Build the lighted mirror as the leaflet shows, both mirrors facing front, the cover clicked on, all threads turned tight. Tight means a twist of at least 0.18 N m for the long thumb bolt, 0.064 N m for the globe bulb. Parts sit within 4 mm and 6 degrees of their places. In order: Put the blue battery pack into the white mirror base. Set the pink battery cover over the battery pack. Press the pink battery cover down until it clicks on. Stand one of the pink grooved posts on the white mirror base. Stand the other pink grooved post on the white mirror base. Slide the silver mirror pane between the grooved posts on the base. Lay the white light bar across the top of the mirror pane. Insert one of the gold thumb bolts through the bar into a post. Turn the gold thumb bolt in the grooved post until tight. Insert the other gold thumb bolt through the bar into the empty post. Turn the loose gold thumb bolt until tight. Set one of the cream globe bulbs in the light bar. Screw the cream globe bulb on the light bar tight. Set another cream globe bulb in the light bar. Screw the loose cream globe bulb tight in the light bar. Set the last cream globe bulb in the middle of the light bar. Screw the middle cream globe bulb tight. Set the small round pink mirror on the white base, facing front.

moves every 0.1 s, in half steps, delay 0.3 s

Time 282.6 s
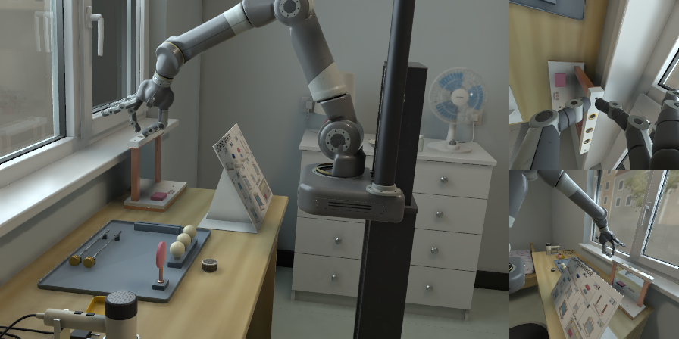C515 R415599724458587524410456502007t500482675i530621660m500513677r470620661e532496683

R521534407494504504500r500501499
R519538407r500501499
R515544409500500494500
R512546411503498488500
R510548410503498484500
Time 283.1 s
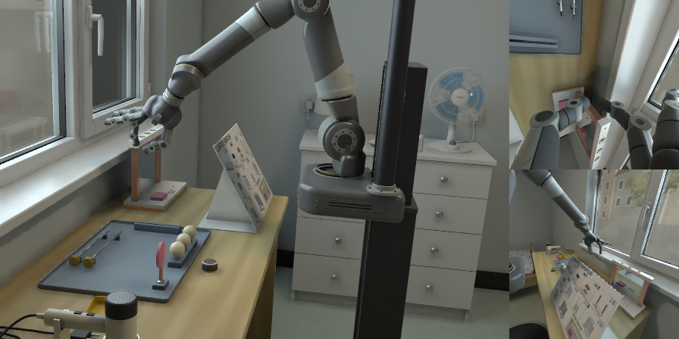C515 R420607697449583523416446507013t500480676i530621660m500517678r470623658e536493673

R506550410505498480500e455520474
R502550410507498478500
R500552412507496476500
R496554412507496474500
R492552412509498474500
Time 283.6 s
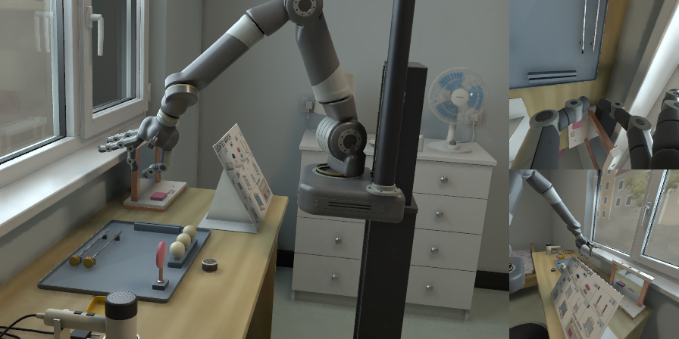C515 R423620672460588526409458504013t500480676i530622660m500517678r470623658e526498664

R486550411511500477500
R480550411511502479500
R474548411513504483500
R468544412515506485500
R464538418516508491500
